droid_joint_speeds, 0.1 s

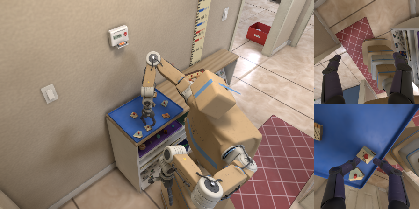R joints -43 132 23 134 -50 1 22, 290 -378 54, -1 0 -100, -74 68 0, 31, tips 0 -24 146, 0 24 147. L joints 119 25 -97 113 -83 22 -92, 367 161 182, 1 0 -100, 0 -100 0, 126, tips 0 75 146, 0 -74 147. Torso joints 417. Base. Camera 587 629 1286, -24 -67 -70, -95 33 1

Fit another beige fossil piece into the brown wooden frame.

[0.00, 0.02, 0.00, 0.03, 0.00, -0.04, 0.04, 0.75, 0.000, 0.000, 0.000, 0.000, 0.000, 0.000, 0.00, 0.00, 0.00, 0.00, 0.00, 0.00, 0.00, 0.00, 0.000, 0.000, 0.000, 0.000, 0.000, 0.000, 0.000, 0.000, 0.000, 0.00]
